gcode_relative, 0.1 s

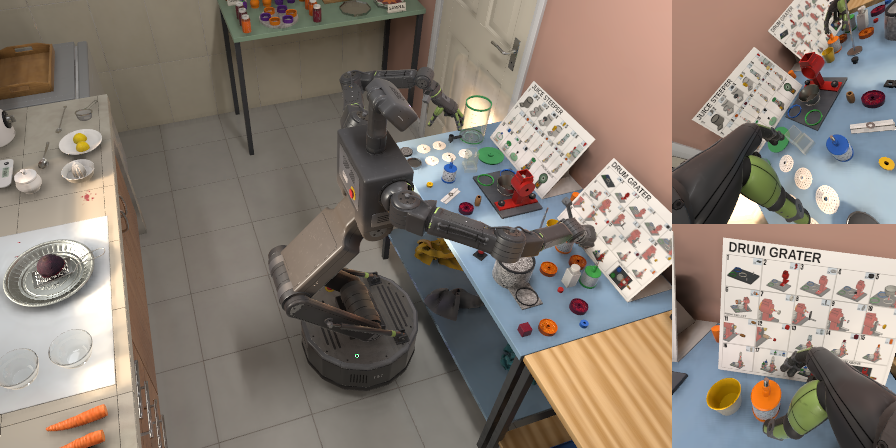R 673 -302 94, 10 49 -87, 98 -19 0, 71, tips 15 3 125, 23 90 126, 6 89 125, -10 40 67, -21 39 60. L 442 300 204, 0 0 -100, -88 48 0, 96, tips 15 12 123, 23 -106 124, 6 -106 125, -10 -40 66, -21 -39 60. Base. Camera -549 -1335 1569, 22 66 -72, 95 -31 0

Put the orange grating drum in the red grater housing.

T1 G91 G1 X1.9 Y7.1 Z-10.7 A0.0 B0.0 C0.0 S64.2
T1 M100 (thumb) 0.1 2.7 0.0
T1 M100 (index) 0.0 -3.0 0.0
T1 M100 (middle) 0.0 -2.7 0.0
